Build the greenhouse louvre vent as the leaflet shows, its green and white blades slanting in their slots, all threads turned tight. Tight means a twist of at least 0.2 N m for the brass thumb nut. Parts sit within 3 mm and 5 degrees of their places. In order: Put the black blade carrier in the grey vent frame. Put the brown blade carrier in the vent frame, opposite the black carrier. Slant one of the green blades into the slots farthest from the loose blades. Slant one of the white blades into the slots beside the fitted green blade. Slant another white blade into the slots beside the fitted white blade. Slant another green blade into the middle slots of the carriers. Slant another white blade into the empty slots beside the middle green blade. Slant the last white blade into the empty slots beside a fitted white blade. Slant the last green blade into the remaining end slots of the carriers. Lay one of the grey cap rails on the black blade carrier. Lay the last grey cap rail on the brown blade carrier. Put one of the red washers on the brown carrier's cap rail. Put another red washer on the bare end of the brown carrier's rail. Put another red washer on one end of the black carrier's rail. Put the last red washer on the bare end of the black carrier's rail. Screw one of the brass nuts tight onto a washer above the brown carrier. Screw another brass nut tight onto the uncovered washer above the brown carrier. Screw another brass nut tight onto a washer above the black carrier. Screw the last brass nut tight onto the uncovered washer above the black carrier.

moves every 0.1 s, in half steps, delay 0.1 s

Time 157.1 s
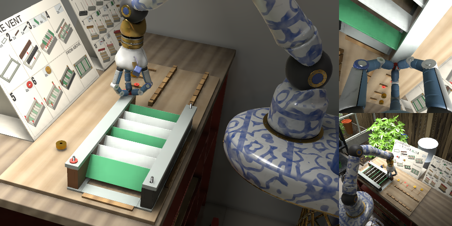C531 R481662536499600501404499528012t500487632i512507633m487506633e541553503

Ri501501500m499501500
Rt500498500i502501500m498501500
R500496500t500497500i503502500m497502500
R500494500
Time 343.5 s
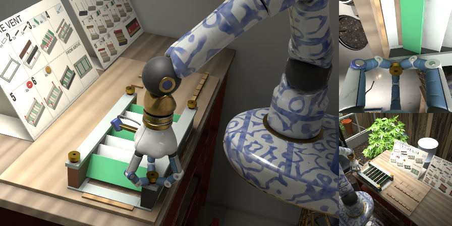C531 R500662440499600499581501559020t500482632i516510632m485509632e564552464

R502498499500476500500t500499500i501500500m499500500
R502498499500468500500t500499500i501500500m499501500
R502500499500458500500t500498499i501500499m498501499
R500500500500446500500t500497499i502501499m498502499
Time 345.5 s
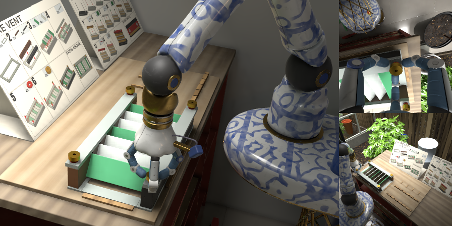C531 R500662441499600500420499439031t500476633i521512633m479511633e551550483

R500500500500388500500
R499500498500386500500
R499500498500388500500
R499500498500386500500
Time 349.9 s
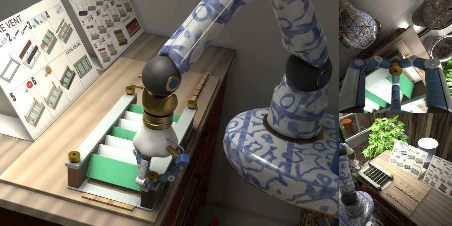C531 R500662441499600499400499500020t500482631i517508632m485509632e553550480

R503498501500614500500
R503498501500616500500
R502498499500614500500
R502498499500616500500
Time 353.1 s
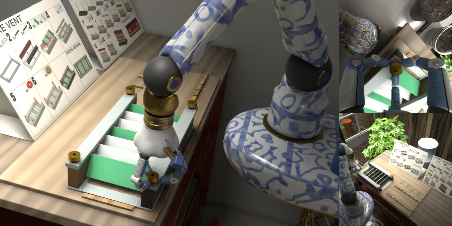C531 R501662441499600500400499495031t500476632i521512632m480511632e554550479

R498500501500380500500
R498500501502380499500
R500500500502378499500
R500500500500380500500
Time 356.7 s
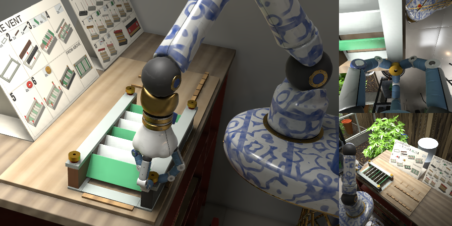C531 R500662440499600499559500419020t500482631i516509631m486510631e543552492

R501498502500558500500t500508495i489493492m510492492
R499498503500556500500t500509494i488493491m511491491
R501498502500556500500i487492491m512490491
R501498502500556500500t500508495i488493492m511491492
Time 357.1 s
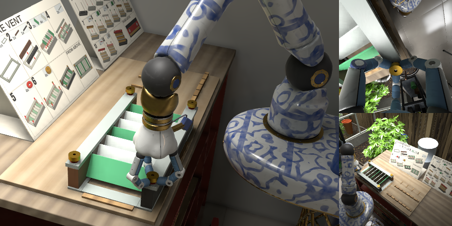C531 R500662441499600499521500402020t500482631i516509631m486510631e545551489

R501498502500558500500t500507496i489494493m509492493
R501498502500558500500t500508495i488493492m511491492
R501498502500558500500t500510494i486493491m512490491
R501498502499556498500
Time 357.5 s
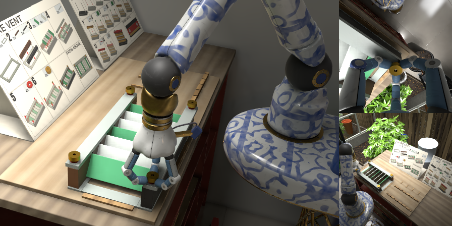C531 R500662441499600500479499402020t500482631i517509631m486510631e547551487

R504498503500558500500
R503498501500556500500t500508495i488494492m510491492
R503498501500558500500t500509494i486494491m511490491
R503498501500558500500i485494490
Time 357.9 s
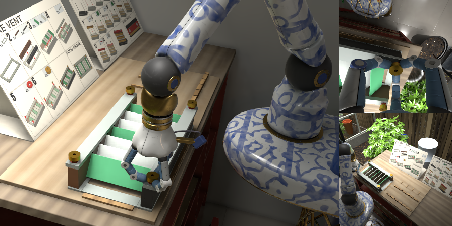C531 R500662441499600500442499419020t500482631i517508632m486510631e549550485

R503498501500558500500
R503498501500558500500
R504498498500558500500
R504498498500554500500
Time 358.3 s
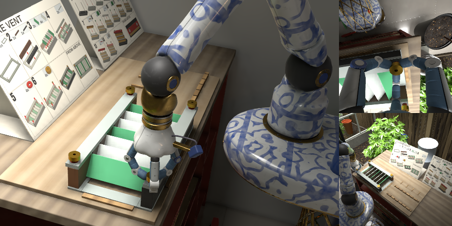C531 R500662441499600500413499450020t500483631i518507632m487510631e551550482

R504498498500542500500
R502498499500530500500i483497490m509489491
R501498497500522500500
R501498497500520500500
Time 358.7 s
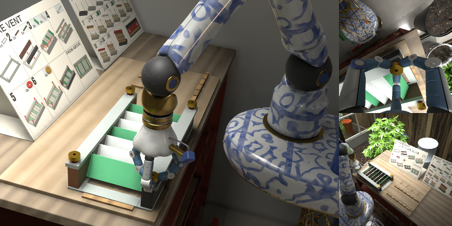C531 R500662441500600500403500476020t500483631i519507632m488510631e552550481

R501498497500520500500i481498489m508488492
R500500500500498500500
hold
hold
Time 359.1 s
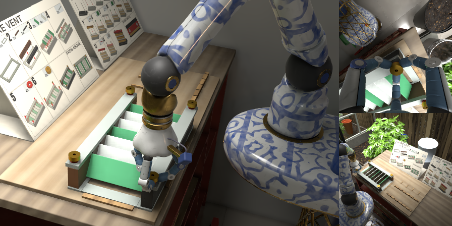C531 R500662441500600499402500480020t500483631i519507631m487509631e552550480

hold
hold
R500500500500494500500t500508495i484498491m508492493
R500498500500486500500t500503498i493499497m503496498
R500498500500480500500t500499500i500499500m501500500
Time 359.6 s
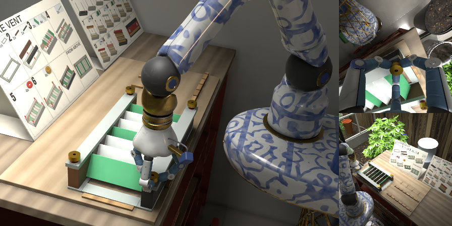C531 R500662441500600499403500477019t500483631i518507631m487509631e552550481

R500496500500474500500i501500500m499500500
R502492499500468500500t500498500i501501500m499501500
R502484499500468500500t500498499i501501499m498501499
R501470502500478500500t500495500i503502499m497503499
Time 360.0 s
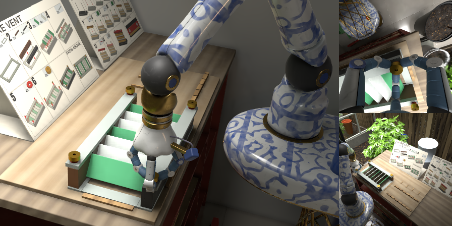C531 R500662441500600499409500459024t500481632i520508632m485510632e551550482

R503458505500490500500t500490502i508506500m490506500
R505440520500494500500t500487505i512510507m484508506
R509424538500490500500t500487507i510508508m486507508
R515416557500484500500t500491506i506505506
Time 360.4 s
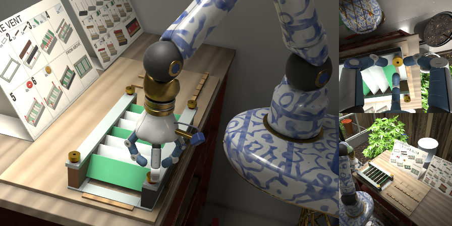C531 R501653443500600499414499449042t500471633i527514633m476515633e555546486

R518416567500480500500
R515426566502480499500t500497502m499500501
R513440556502484499500t500499501
R510458540502488499500
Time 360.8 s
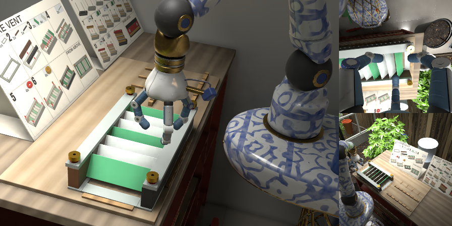C531 R504636455499600499421498438060t500462640i533519639m467519639e567539495

R507474525502492499500t500501499
R501488511
hold
R500500500
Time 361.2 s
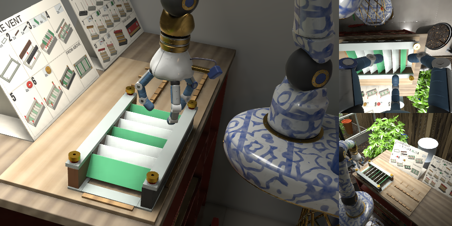C531 R506630461499600499425499433060t500462639i533519639m467519639e573537499

hold
hold
hold
hold
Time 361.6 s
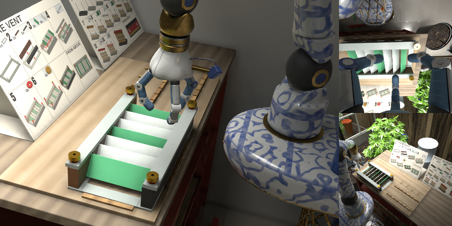C531 R506630461499600500425499434060t500463639i533519639m467519639e572537498

hold
hold
hold
hold
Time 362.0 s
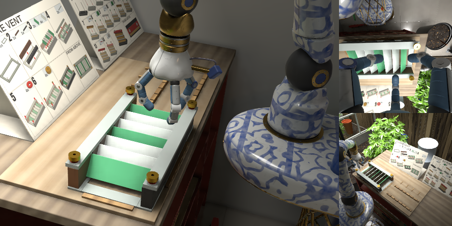C531 R506630461499600500425499434060t500463639i533519639m467519639e572537498

done
